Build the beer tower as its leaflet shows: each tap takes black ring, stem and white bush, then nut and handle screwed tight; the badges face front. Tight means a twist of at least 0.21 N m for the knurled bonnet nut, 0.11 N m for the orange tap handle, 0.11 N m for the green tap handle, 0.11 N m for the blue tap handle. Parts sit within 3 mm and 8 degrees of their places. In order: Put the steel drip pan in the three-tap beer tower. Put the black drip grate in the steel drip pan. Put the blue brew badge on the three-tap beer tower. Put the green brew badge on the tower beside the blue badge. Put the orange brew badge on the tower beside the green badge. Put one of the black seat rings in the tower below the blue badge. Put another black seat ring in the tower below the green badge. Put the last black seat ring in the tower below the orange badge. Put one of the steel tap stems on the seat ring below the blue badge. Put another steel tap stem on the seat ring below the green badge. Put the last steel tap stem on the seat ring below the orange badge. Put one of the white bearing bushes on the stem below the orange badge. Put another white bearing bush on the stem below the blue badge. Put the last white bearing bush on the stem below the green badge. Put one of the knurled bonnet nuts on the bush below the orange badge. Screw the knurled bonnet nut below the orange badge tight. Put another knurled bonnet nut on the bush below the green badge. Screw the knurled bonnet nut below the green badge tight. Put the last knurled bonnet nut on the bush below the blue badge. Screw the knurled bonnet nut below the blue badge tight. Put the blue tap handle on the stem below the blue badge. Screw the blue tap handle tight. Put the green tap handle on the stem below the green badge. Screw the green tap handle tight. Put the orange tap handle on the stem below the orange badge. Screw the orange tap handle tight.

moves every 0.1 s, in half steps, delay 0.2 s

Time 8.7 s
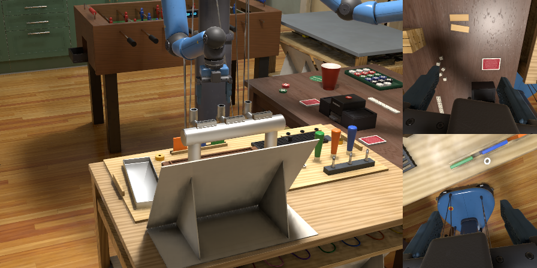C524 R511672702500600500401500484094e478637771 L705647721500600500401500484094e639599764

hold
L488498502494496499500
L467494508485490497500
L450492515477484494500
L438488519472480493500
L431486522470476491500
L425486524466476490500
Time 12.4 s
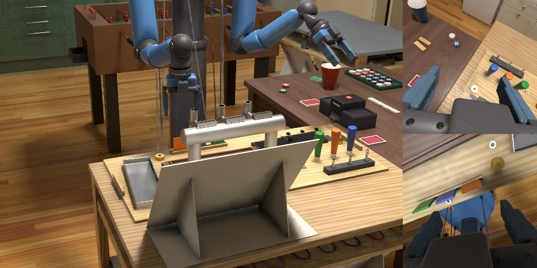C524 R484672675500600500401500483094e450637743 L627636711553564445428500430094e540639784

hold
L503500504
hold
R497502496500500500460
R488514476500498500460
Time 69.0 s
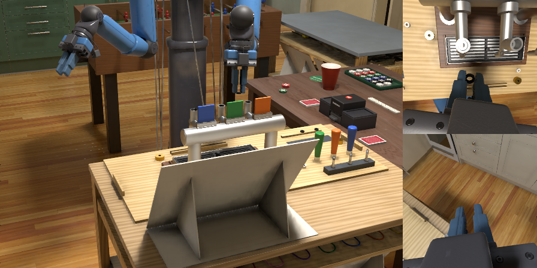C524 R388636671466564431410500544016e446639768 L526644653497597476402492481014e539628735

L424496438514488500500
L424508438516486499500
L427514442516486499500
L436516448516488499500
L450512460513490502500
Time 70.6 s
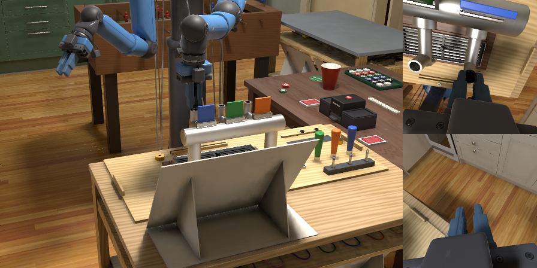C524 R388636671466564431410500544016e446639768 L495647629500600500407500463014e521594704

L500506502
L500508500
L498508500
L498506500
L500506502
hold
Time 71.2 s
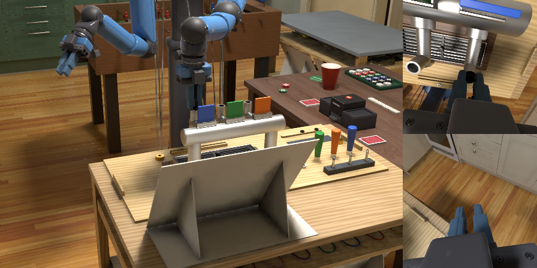C524 R388636671466564431410500544016e446639768 L494649629500600500407500463014e521595704

hold
L502498502502500500500
L500492500
L500492500
hold
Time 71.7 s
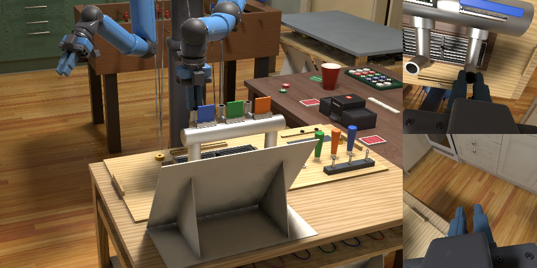C524 R388636671466564431410500544016e446639768 L495648629500600500407500463014e521594704

hold
L500498500
hold
hold
L500502500
L500506500
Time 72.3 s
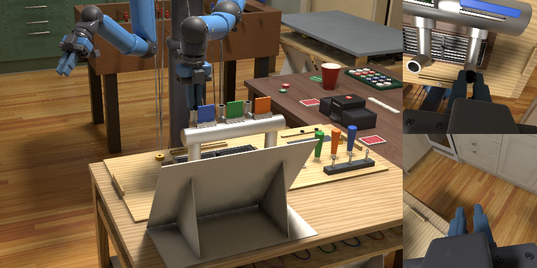C524 R388636671466564431410500544016e446639768 L495648629500600500407500463014e521594704

L500506500
L500504500
L500502500
hold
hold
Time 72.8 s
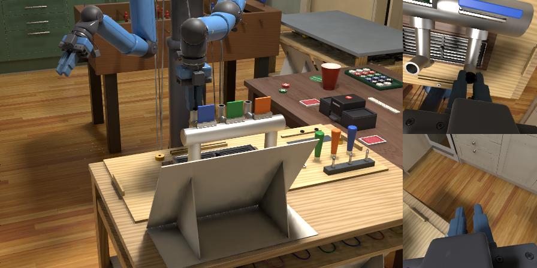C524 R387636671466564431410500544016e446639768 L495649629500600500407500463014e521594704

L500500502500500500514
hold
hold
hold
hold
hold
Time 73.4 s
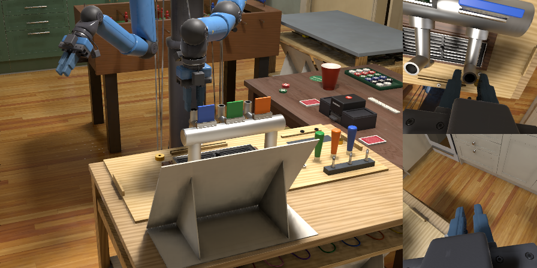C524 R388636671466564431410500544016e446639768 L495649629500600500407500463028e521594704

L498494502
L497482507
L505478515496502501500
L521478525488506500500
L534480532482510499500
L544478541478514500500
L549474548476516502500
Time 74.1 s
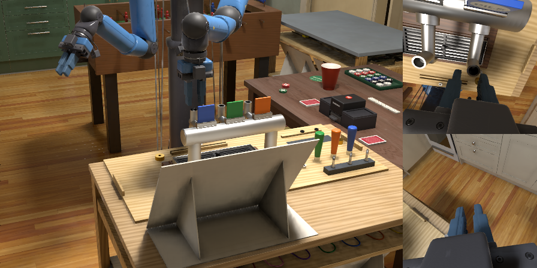C524 R387636671466564431410500544016e446639768 L497644633500600494406498466028e524606712

L554474553474518503500
L565478559474520501500
L575488566478520500500
L581502565486516500500
L584518562494512499500
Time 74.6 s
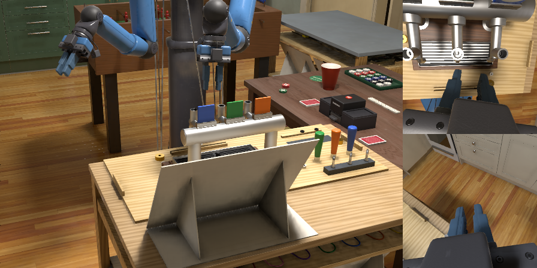C524 R387636671466564431410500544016e446639768 L512638647495595470402490484028e535626732

L585534558503508495500
L584546552509506492500
L584552550513506492500
L582556550515508491500
L579556553515512491500
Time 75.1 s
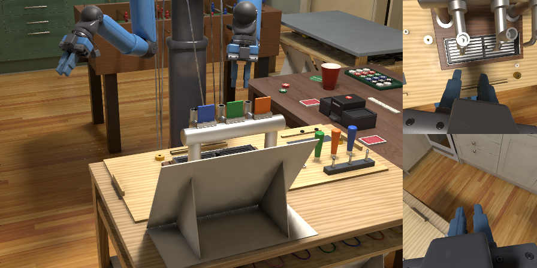C524 R388636671466564431410500544016e446639768 L535646663495595470401492493028e545634748

L577556553513518492500
L573558556511526494500
L569560559511534494500
L567560559509542494500
L565560559507548495500
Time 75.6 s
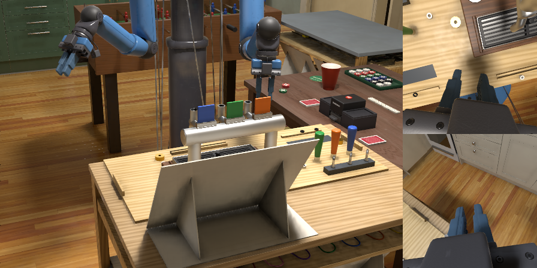C524 R388636671466564431410500544016e446639768 L556662678497598483401499511028e549638761

L564562562508550497500
L562562562507552495500
L562562562507554495500
L564562562507554493500
L564562562507554493500
